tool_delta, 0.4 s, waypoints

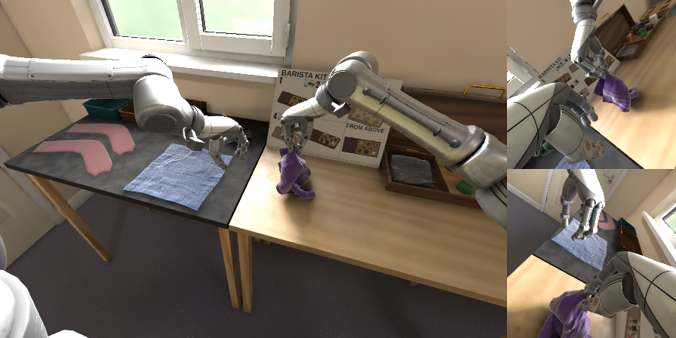R 113 374 507, 4 100 -2, -91 5 41, 0, tips 17 42 136, 26 55 136, 9 53 137, -11 47 60. L -55 372 456, 11 99 10, -71 15 -69, 34, tips 14 -26 134, 25 -76 135, 7 -76 135, -11 -43 71. Base. Head 17 41. Camera 549, 0 66 75, 100 0 0

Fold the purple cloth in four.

R507487465497500516500t503528488i495486494m496488492r500500500 L500500500t500500500i500501500m500500500r500500500 B500500500
